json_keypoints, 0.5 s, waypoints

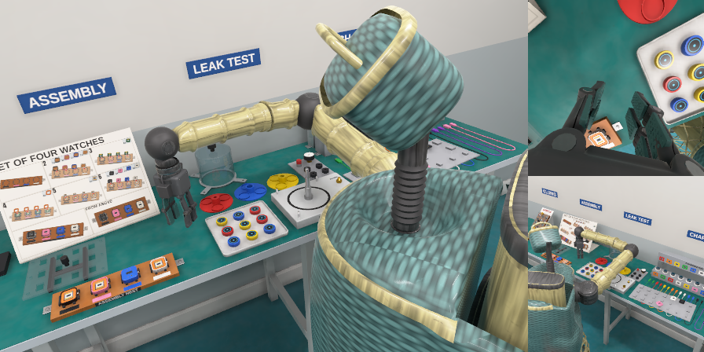R 683 -41 862, 0 0 -100, -96 -28 0, 46. Base. Camera -85 485 1459, 56 -67 -49, -80 -59 -11
{"arm": {"points": [683.5, -40.3, 981.6, 715.3, -31.4, 861.5, 651.5, -50.1, 861.7]}, "base": [0.0, 0.0, 0.000]}

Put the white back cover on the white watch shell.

{"arm": {"points": [681.3, -168.0, 978.9, 704.0, -145.0, 858.7, 658.0, -193.0, 859.2]}, "base": [0.0, 0.0, -0.001]}
